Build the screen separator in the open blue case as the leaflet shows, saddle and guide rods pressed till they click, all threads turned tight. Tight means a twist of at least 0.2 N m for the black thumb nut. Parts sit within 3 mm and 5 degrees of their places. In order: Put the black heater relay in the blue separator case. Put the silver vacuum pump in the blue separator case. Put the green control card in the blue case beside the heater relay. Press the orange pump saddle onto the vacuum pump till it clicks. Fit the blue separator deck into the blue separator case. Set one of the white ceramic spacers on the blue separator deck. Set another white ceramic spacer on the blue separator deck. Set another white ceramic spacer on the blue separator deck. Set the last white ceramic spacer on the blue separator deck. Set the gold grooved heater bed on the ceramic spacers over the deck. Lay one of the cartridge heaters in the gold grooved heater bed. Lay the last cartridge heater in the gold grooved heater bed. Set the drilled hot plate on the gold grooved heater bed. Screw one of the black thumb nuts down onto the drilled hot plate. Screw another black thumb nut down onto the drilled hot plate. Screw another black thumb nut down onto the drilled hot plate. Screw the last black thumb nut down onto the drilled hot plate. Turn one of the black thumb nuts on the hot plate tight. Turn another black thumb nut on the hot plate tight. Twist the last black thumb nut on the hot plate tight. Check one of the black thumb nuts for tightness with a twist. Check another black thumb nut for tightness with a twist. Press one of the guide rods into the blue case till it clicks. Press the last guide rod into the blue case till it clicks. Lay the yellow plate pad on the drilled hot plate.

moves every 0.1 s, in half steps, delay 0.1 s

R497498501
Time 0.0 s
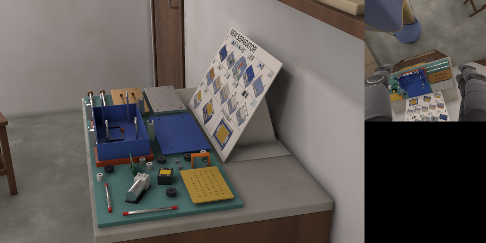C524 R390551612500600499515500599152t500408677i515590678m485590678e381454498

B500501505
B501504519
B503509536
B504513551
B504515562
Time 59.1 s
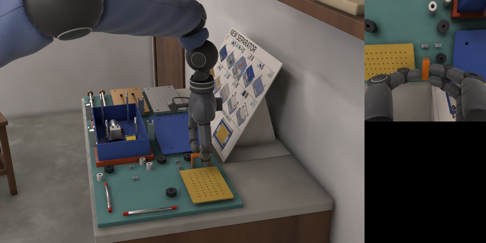C524 R514650537500600499488501599015t500480659i515518660m485517660e456534449

Rt500504500i500495500m500494500
Rt500504500i500495500m500495500
Rt500500499i500499500m500499499
Rt500502497i500498498m500498497
Rt500504497i500497498m500496497
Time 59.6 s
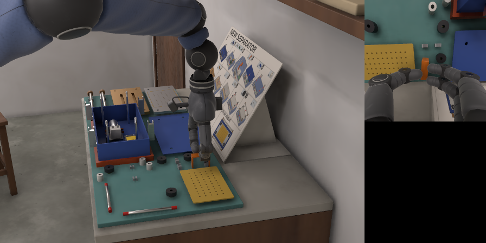C524 R514649537500600499488501599009t500482659i515514660m485513661e455533449

Rm500496499
hold
Rt500505498i500496499
Rt500506498
Rt500504498i500497499m500497499
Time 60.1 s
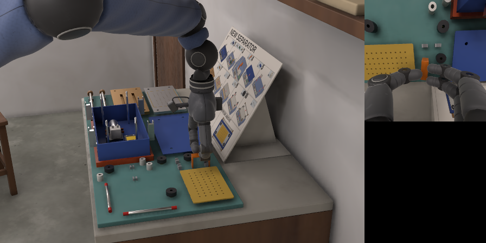C524 R514649537500600499488501599009t500482659i515513660m485513660e456534449

Rt500501499i500499499m500499499
Rt500498500i500501500m500501500
Rt500497500i500503500m500503500
Rt500496500i500505500m500504500
Rt500494500i500507500m500508500
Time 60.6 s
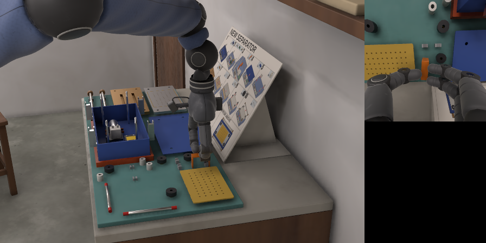C524 R514649537500600499488501599012t500480659i515515660m485515660e456534449

Rt500497500i500506500
hold
hold
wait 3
R497494501
R497492501501500498500t500506500i500496500m500496500
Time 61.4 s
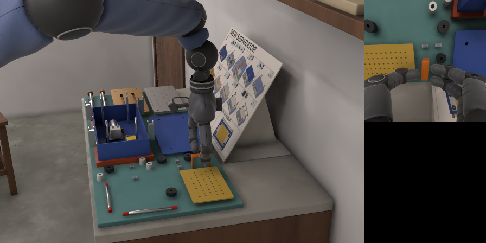C524 R514649537500600499488501599023t500477659i515521660m485522660e456534449

Rt500507500i500495500m500495500
Ri500495500m500495500
Rt500504500i500495500m500495500
Rt500503500i500495500m500495500
Rt500503500i500495500m500495500
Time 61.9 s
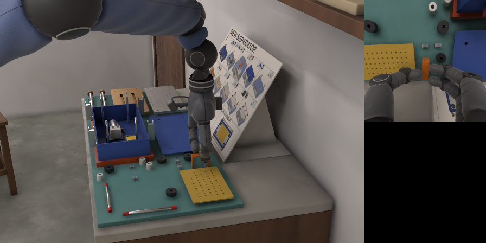C524 R514649537501600500488500599011t500483659i515516660m485517660e455533448

Rt500499500i500499500m500498500
Rt500506496i500495497m500495497
Rt500512491i500490494m500490494
Rt500518488i500486492m500486492
hold
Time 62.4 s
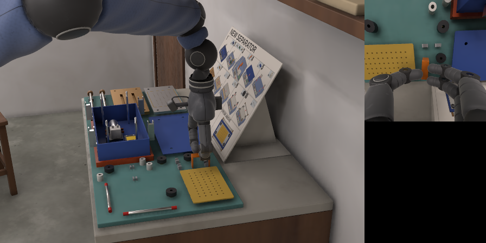C524 R514649537501600500488500599008t500483659i515514661m485514661e455533448

Rt500519487i500484491m500485491
hold
hold
R497482501e497492501
R494464504e493482502
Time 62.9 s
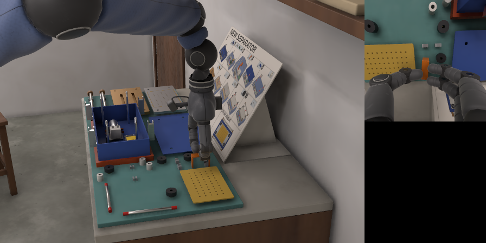C524 R514649537501600500488500599008t500484660i515514661m485514661e455533448

R480452516500498500500e491476507
R462450529e492476512
R446440545498498499500e488464523
R434434556498496499500e476436538
R428430562497496501500e472430543
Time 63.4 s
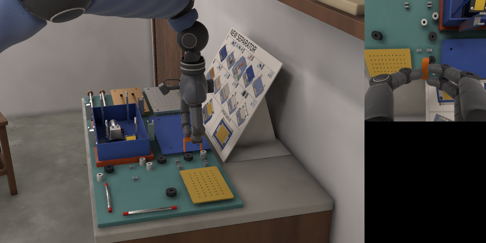C524 R507638542501600499487501599008t500483660i515514660m485514660e452525451

R425430563497496501500e477444541
R421440564497496501500e485462537
R418454565497496501500e477454547
R416472571497496501500e474450557
R415490570497496501500e485466556
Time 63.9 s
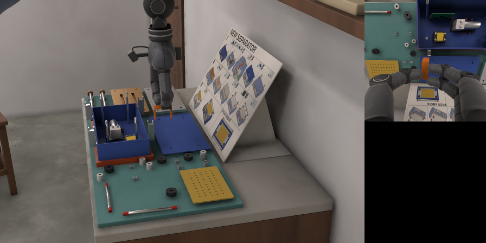C524 R487622558502600497483503599008t500483660i515514660m485514660e445509462

R417510569e503492552
R421528564499496502500e514508551
R423542562499496502500
R426546561497496501500
R427548559
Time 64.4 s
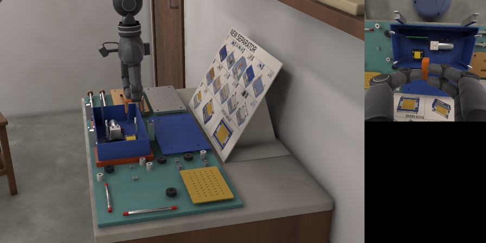C524 R467626575502600495480505598008t500483660i515514660m485514660e445505477

R432548555500498500500i500485492m500486492e518524557
R448550539500498500500
R468550525
R485544512
R495530502
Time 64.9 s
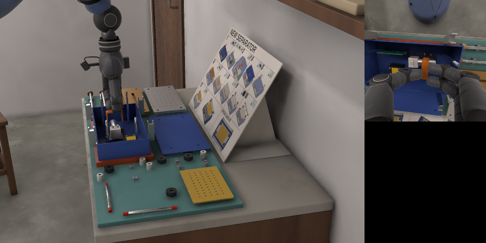C524 R452640587502600493478507597008t500483660i515514660m485514660e449511491

R497512501
R497502501
hold
R497498501
hold
R497500501
R500500500
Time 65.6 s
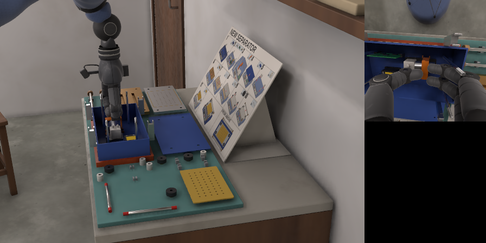C524 R452644587502600494478506597008t500483660i515514660m485514660e451514492

R500502500
R497502501
R497504501
R497504501
R497504501
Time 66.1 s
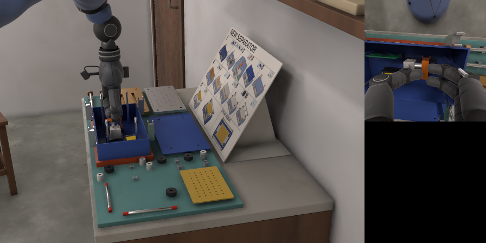C524 R452646587502600494478506597008t500483660i515514660m485514660e452515492

R497504501
Rt500520485i500486492
hold
hold
R497504503
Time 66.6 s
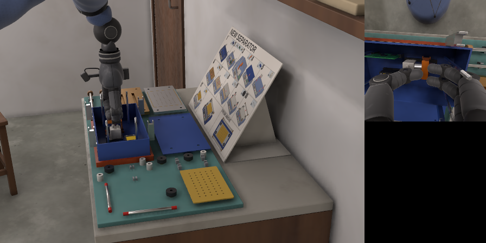C524 R452647587502600494478506597008t500484660i515514660m485514660e452516492

R497510503
R497514501e505508504
R497516501e506510502
R497516501t500519488i500484492m500484492e506512502
Re506512500
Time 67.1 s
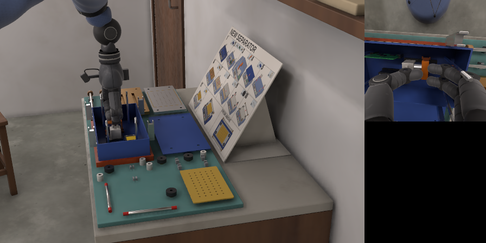C524 R452647587502600494478506597008t500483659i515514660m485514660e452516493

hold
hold
R497510501
R497504501
R497500501
R497496501
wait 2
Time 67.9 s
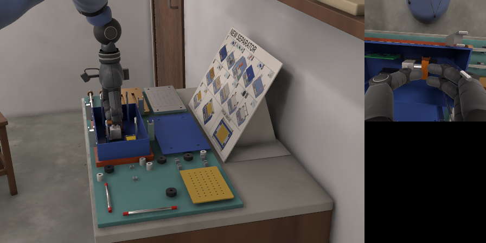C524 R452647587502600494478506597008t500483660i515514661m485514661e452516493

Rt500515490i500488493m500488493
Rt500505497i500496498m500496498
Rt500499500i500501500m500501500
Rt500498500i500502500m500502500
Rt500496500i500504500m500504500
Rt500494500i500507500m500506500
Rt500496499
hold
Ri500501499
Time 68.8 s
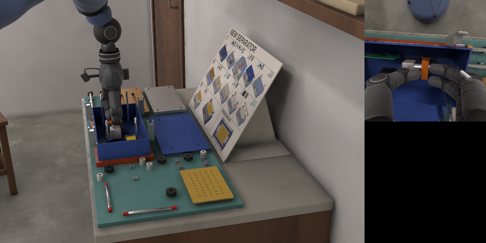C524 R452647587502600494478506597018t500478660i515519661m485519661e452516493

Rm500501499
Rt500501499
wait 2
R499480502
R499460502
R502442501e482470483
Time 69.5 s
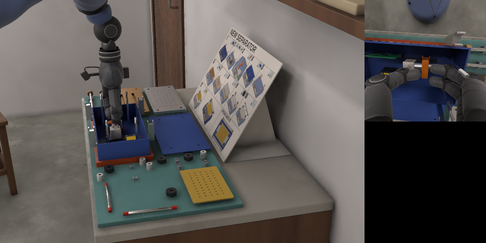C524 R452645587502600494478506597019t500478658i515520660m485520660e452515492

R506432500502500501500e477464480
R523418500e476462473
R537414498504500501500e476466471
R549430498506500502500
R554454497506500502500
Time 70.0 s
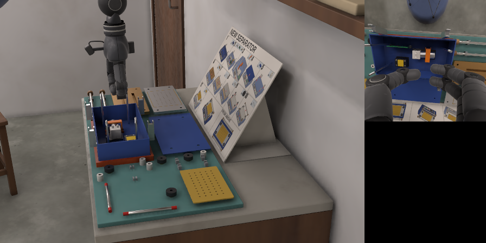C524 R458625587501600497478503597019t500479658i515520660m485520660e445506486

R545476499504500501500
R530486500
R513494500
R502496501501500498500
R497498501
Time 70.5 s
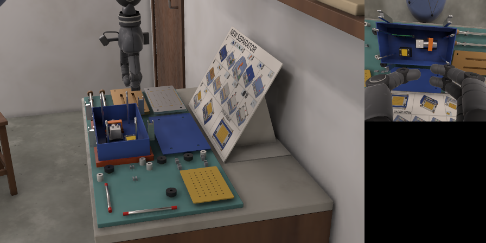C524 R467621586500600499478501598019t500479658i515520660m485520660e445505482

hold
Rt500500501i500500501m500500501
Rt500492508i500508508m500508508
Rt500473518i500530518m500529518
Rt500446520i500548519m500548519
Rt500440511i500556511m500556511
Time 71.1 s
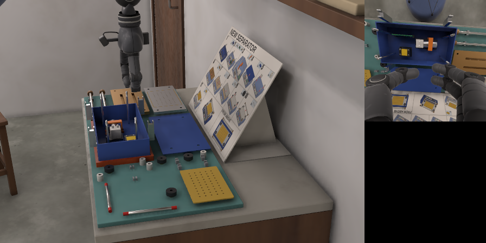C524 R467621586500600500478500598036t500470667i515529668m485529668e445505482

Rt500459502
Rt500477496i500522498m500522498
Ri500512497m500512497
Ri500507498m500507498
R499498502500496500500t500503499i500498499m500498499
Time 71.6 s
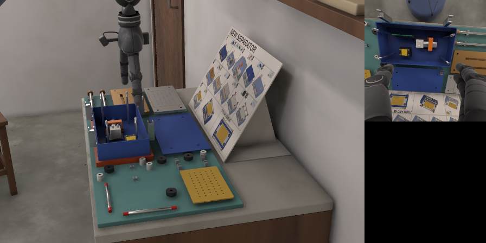C524 R467621586500600500478500598152t500410677i515586679m485586679e445505482

R510502501500478500500t500511500i500489500m500488500
R523506500501456498500t500511500i500488500e496494505
R535508497501438498500t500511500i500489500m500489500e491490507
R539508497499426496500t500507499i500496499m500496499e492490510
R543510498499420496500t500502500i500501500m500501500e494492513
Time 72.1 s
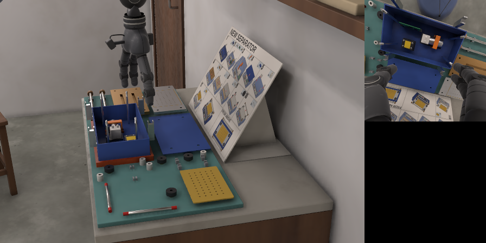C524 R472622586501600500452500588133t500420677i515576678m485576678e443503483

R543512498499420496500t500504502i500493501m500493501e493490514
R544514496499420496500t500498500i500499500m500499500e492492516
R544514496499420496500t500504501i500495501m500495501e494492517
R546520497498422495500t500518501i500487501m500487501
R547526497498424495500t500503500i500499500m500499500
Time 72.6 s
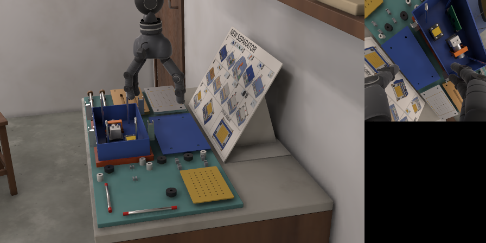C524 R484626585503600501406503533125t500424678i515572679m485572679e441500487

R547542499498430495500t500509500i500493500m500494500
R544554500498442495500t500490498i500509499m500509499e534544512
R533564503499466496500i500507499m500507499e544558507
R522564503e537554509
R511550504e524536510
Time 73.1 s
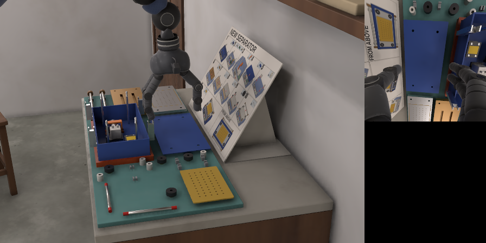C524 R496638584505600501403505478120t500428678i515570679m485570679e446507492

R501534504
R497514503
hold
hold
R502504501
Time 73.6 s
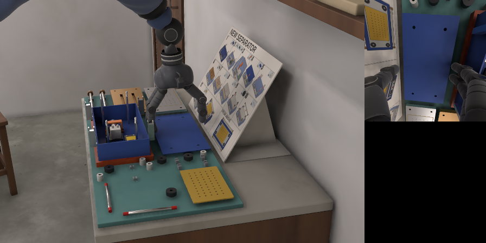C524 R497647585506600501403506478125t500425677i515573678m485573678e449512493

R504510501
R501514503
R499510502
R503504503e511516504
R509500503e515522501
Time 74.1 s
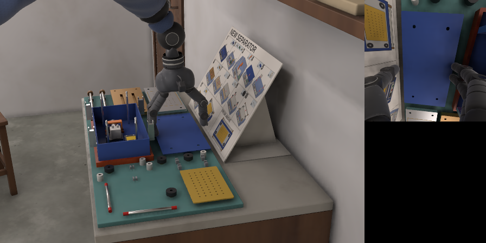C524 R498650585506600501403506478125t500425677i515573678m485573678e451514493

R513500505e517528500
R511500504e515528499
Re511518499
Ri500498500m500498500
R490496499499502497500
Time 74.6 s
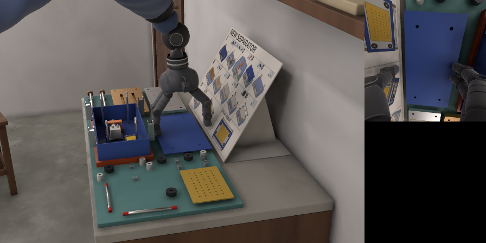C524 R501650585506600501403506478127t500425677i515575678m485575678e453518493

R482496498i500497500m500498500
R478498497
R478502497i500499500
R484504497i500501500
R491508501499500502500
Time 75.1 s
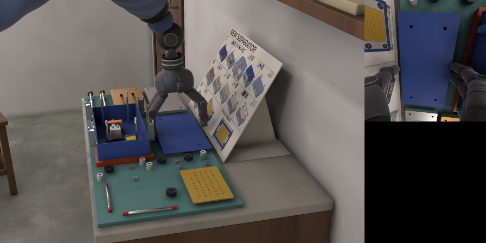C524 R497650584507600500402507479125t500425677i515572678m485573678e453517491

R497508503498500506500
R499508502499500508500
R499506502499500508500
R498504499497500508500
R499504502t500501500
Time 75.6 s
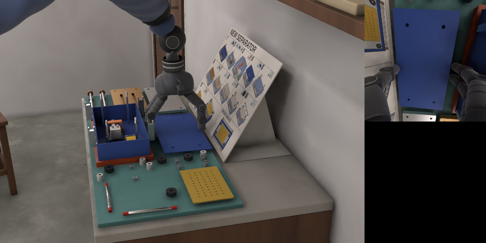C524 R497652584502600500402502479126t500424677i515573678m485573678e454519492

R501504503499500504500
R506504502
R508504503t500501500
R506502502499500504500
R501502503498500506500
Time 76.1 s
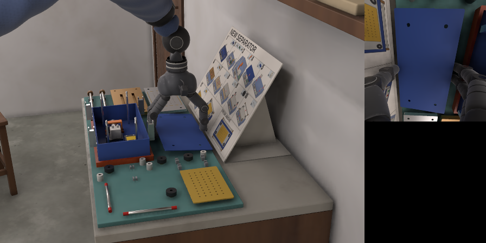C524 R498653585501600499402500479126t500424676i515573678m485573678e455520493

R501502503498500506500m500499500
R499504502499500508500t500503501
R499504502499500508500i500498501m500498501
R499504502497500508500t500504501
Rt500505501i500497501
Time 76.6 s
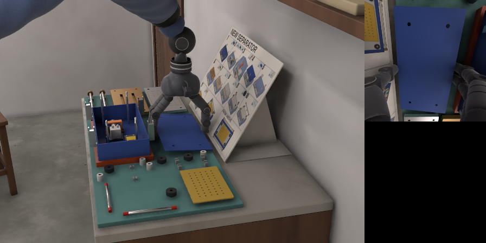C524 R499653585496600499402495479130t500423676i515575678m485575677e455522495

R499502502499500504500t500504501i500498501
Rt500506501i500495501m500495501
R497498501
Rt500505501
hold
Rt500507502i500495501m500494501
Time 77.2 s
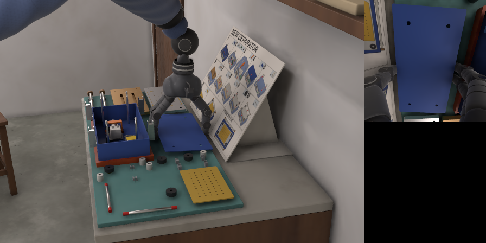C524 R499654585493600498403493479129t500423676i515575678m485575678e456523496

Rt500511502i500492501m500491501
Rt500515502i500489501m500489501
R497494501501500498500m500489502
R497490501501500496500i500490502
R496484501502500494500
R496480501501500492500
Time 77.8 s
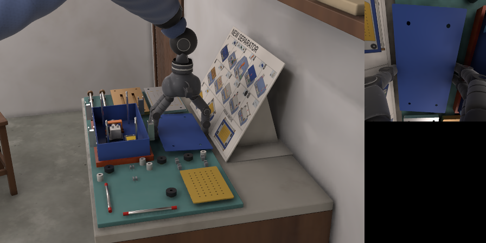C524 R499654585495600498402495479128t500424677i515574678m485574678e456522495

R496476501501498492500
R497472503500498494500
R497478501501500496500
R497490501
hold
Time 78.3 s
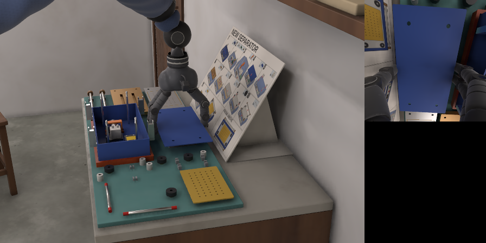C524 R499649585500600499402500478128t500424677i515574678m485574678e454519493

hold
R497480501
R496460501
R493438502e481470500
R485424499e475460498
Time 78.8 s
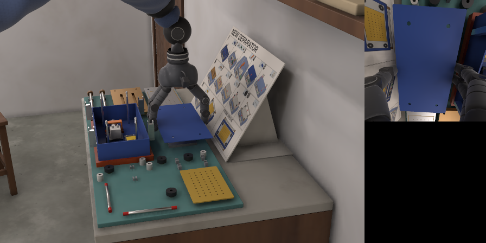C524 R498645585500600499402500478128t500424677i515574678m485574678e453517492

R472412497e470454488
R454412493e468454476
R431436485e471462467
R412462480e480472461
R400482478e485482457
